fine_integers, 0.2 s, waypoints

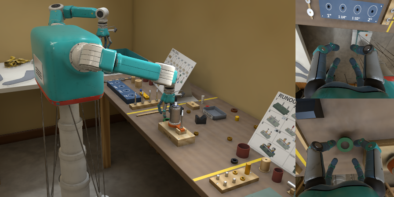R 511 -141 50, 0 1 -100, -81 -59 0, 61, tips 0 -37 123, 37 0 123, 0 37 123, -37 0 123. L 352 396 324, 0 0 -100, 73 -68 0, 40, tips 0 27 123, 26 0 123, 0 -26 123, -27 0 123. Base. Camera -368 -1429 771, 47 80 -38, 87 -49 3
51134,-14114,5029,-27931,14171,127,6094,0,-3705,12309,3695,0,12302,0,3730,12325,-3665,0,12348,35151,39622,32431,28784,12507,51,3994,0,2689,12295,2650,0,12288,0,-2645,12295,-2690,0,12310,0,0,0

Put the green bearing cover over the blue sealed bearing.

51185,-14250,3287,-27928,14174,124,6128,0,-3740,12365,3730,0,12255,0,3761,12330,-3698,0,12353,35153,39617,32430,28787,12508,46,4003,0,2677,12292,2639,0,12293,0,-2637,12299,-2775,0,12338,-11,0,1
